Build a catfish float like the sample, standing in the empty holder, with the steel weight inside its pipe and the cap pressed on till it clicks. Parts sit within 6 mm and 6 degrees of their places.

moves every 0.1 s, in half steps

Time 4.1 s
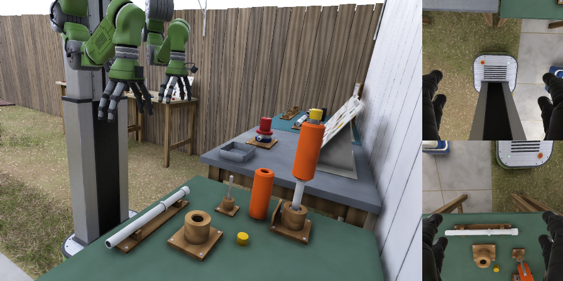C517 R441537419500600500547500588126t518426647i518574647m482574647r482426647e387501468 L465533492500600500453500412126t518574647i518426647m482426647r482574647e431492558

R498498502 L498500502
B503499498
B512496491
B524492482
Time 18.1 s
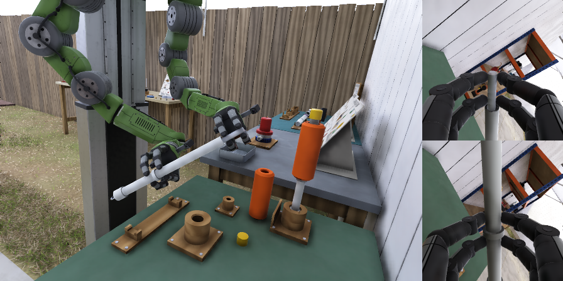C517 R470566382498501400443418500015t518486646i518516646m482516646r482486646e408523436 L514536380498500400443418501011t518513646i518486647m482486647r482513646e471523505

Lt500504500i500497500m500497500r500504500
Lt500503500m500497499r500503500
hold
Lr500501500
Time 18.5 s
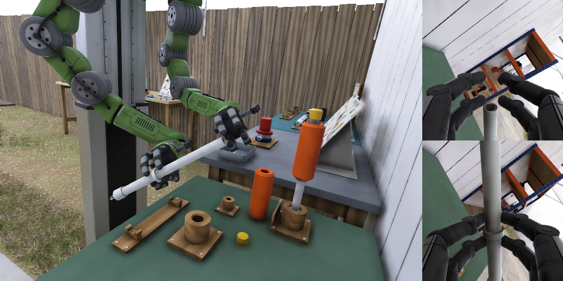C517 R471566382498501400443418500015t518486646i518516646m482517646r482486646e408523436 L514535380498500400443418501016t518516646i518484647m482484646r482516646e471523505

L498498502t500502500i500498500m500498500r500502500
L507494521t500505500i500495500m500495501r500506500
L519488544502498498500t500502500i500498500m500498501r500502500
L530500560511494482500t500506500i500494500m500494500r500507500
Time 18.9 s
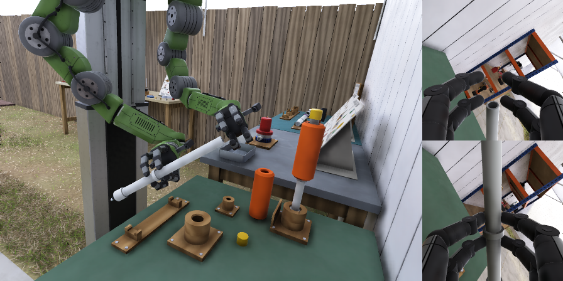C517 R471566382498501400443418500015t518486646i518516646m482516646r482486646e408523436 L515535383499501400443418500023t518519646i518481647m482481646r482519646e469523508

L533520568523490464500t500510500i500490500m500490500r500511500
R504492501501496492500 L533536568533488452500t500516500i500484500m500485500r500516500
R512486498505488481500 L534546561538486445500t500517500i500482500m500482500r500518500
R521478495509480470500 L540552558540486445500t500518500i500481500m500481500r500518500
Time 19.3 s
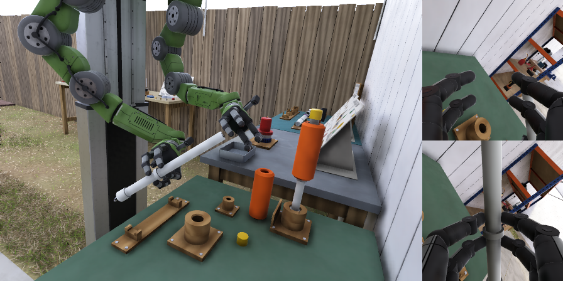C517 R472565381502502400438422497015t518486646i518516646m482516646r482486646e406523436 L524542399511522403420444478053t518535647i518466647m482467647r482534646e463519514

R527472494512474460500 L542556558542488445500r500513500
R529468491513470455500 L546554558538488447500
R531468491513468453500 L547554553533488454500
R533468493513468453500 L541546544525492464500
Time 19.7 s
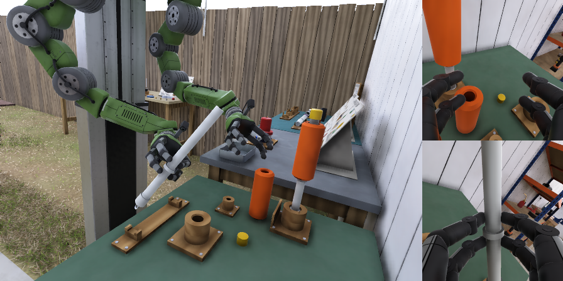C517 R479559379525508403419447475015t518486646i518516646m482516646r482486646e395521435 L534554411531539413409485461077t518547647i518454647m482453647r482546646e459518518

R533468493515468453500 L532534533516494473500
R533468493515468453500 L519518519510496484500
R531470493513468453500
R533476491511472458500 L500500502
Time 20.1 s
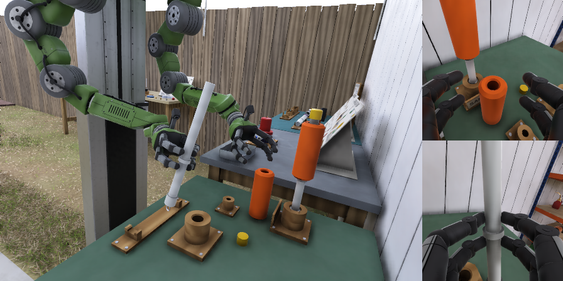C517 R488552378549505413415481452015t518486646i518516646m482516646r482486646e386520436 L539559416538542417409500458078t518547647i518453647m482453647r482547646e459519518

R535484490510476464500
R535496492506484475500
R533510493502490488500
R524512496501496496500
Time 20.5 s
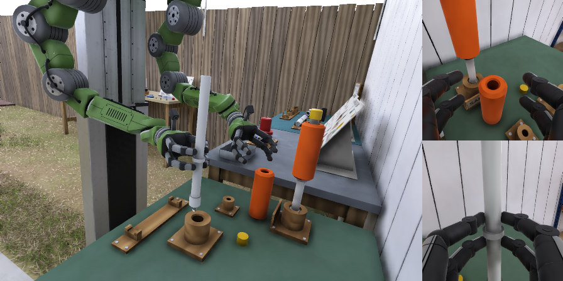C517 R495551376559499419419499441015t518486646i518516646m482516646r482486646e388523438 L539559416538542418409500458078t518547647i518453647m482453647r482547646e459519518

R510504498
hold
hold
hold
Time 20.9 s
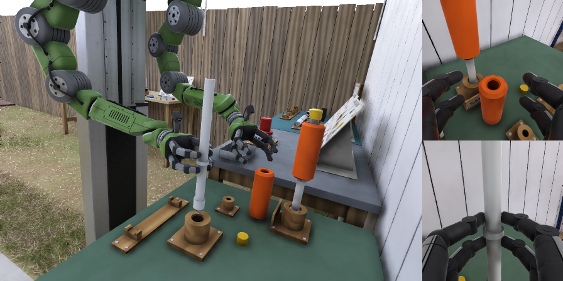C517 R497552376560499420420500440015t518486646i518516646m482516646r482486646e389524438 L539559416538542418409500458078t518547647i518453647m482453647r482547646e459519518

hold
R498500500
R498504500
R500508502
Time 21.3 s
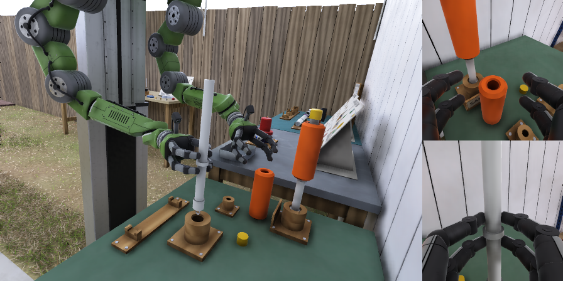C517 R497553376560499420420500440015t518486646i518516646m482516646r482486646e389524438 L539559416538542418409500458078t518547647i518453647m482453647r482547646e459519518

R500510502
R498510500
R498510500
R498510500
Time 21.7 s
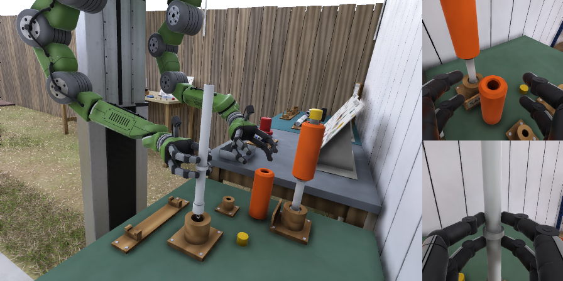C517 R497555376560499420420500440015t518486646i518516646m482516646r482486646e390525438 L539559416538542418409500458078t518547647i518453647m482453647r482547646e459519518

R498510502
R498510500
R500510500
R500510502
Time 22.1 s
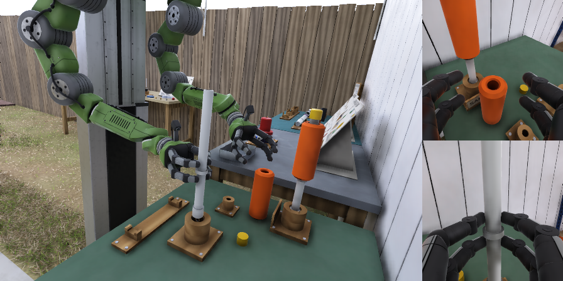C517 R497558375560499420420500440015t518486646i518516646m482516646r482486646e391526438 L539559416538542418409500458078t518547647i518453647m482453647r482547646e459519518

R500510502
R498510500
R498510500
R498506502
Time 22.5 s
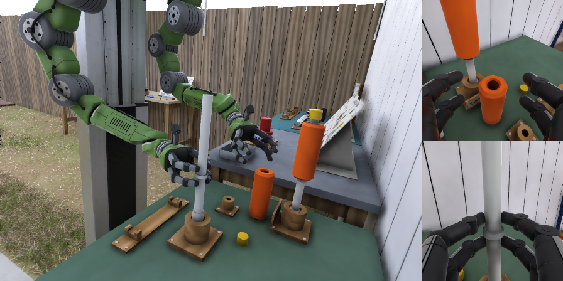C517 R497560375560499420420500440015t518486646i518516646m482516646r482486646e392526438 L539559416538542418409500458078t518547647i518453647m482453647r482547646e459519518

R498502502
hold
hold
hold
R500514500 L504522489t500499500i500501500m500501500r500499500
